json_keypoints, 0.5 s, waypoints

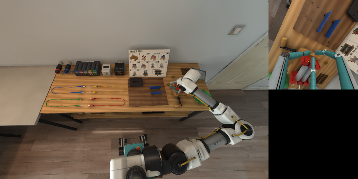R 549 -436 166, 26 -3 -96, 96 -8 26, 15, tips 0 -15 198, 11 6 198, -13 7 198. Base. Camera 147 -20 981, 47 -6 -88, -13 -99 -1
{"arm": {"points": [517.4, -431.9, 281.5, 532.0, -434.1, 161.2, 565.8, -437.0, 170.5], "thumb": [0.0, -14.8, 198.3], "index": [10.9, 6.3, 197.9], "middle": [-12.6, 7.4, 198.2]}, "base": [0.0, 0.0, 0.000]}

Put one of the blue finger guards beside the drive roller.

{"arm": {"points": [570.8, -307.2, 250.8, 556.0, -306.8, 129.9, 597.1, -309.8, 131.9], "thumb": [0.0, -16.6, 199.2], "index": [15.3, 8.2, 199.1], "middle": [-13.7, 8.0, 198.8]}, "base": [0.2, 0.2, 0.000]}
